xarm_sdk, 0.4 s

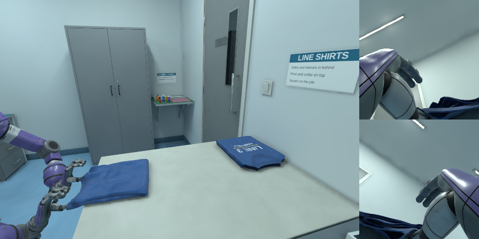R 563 -103 826, 98 8 18, -17 -2 98, 57, tips 15 11 124, 21 83 126, 5 83 125, -13 84 122. L 553 86 827, 98 -8 18, 17 -1 -98, 57, tips 15 -11 124, 21 -83 125, 4 -83 125, -12 -83 121. Base. Camera 935 -748 1334, 14 94 -30, 99 -15 -2
right.set_servo_cartesian([562.6, -102.6, 825.8, 79.9, -0.2, 94.7])
right.set_gripper_position(507)
right.move_thumb(15.1, 10.7, 124.3)
right.move_index(21.0, 83.1, 125.6)
right.move_middle(4.5, 82.8, 125.2)
right.move_ring(-12.5, 83.8, 122.0)
left.set_servo_cartesian([553.3, 86.5, 826.9, -79.9, 0.0, -94.8])
left.set_gripper_position(502)
left.move_thumb(15.1, -11.2, 124.4)
left.move_index(21.2, -82.6, 125.3)
left.move_middle(4.1, -83.1, 125.2)
left.move_ring(-12.2, -83.4, 121.2)
base.move(0.0, 0.0, 0.0)

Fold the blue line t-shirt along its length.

right.set_servo_cartesian([568.6, -102.4, 834.9, 83.0, 0.0, 94.7])
right.set_gripper_position(407)
right.move_thumb(15.2, 16.9, 124.4)
right.move_index(21.0, 76.4, 125.6)
right.move_middle(4.1, 75.7, 125.2)
right.move_ring(-12.5, 77.0, 122.0)
left.set_servo_cartesian([559.6, 86.4, 837.1, -83.0, 0.3, -94.8])
left.set_gripper_position(399)
left.move_thumb(15.2, -17.4, 124.4)
left.move_index(21.2, -75.5, 125.4)
left.move_middle(4.1, -76.0, 125.2)
left.move_ring(-12.2, -76.7, 121.2)
base.move(0.1, 0.0, 0.0)
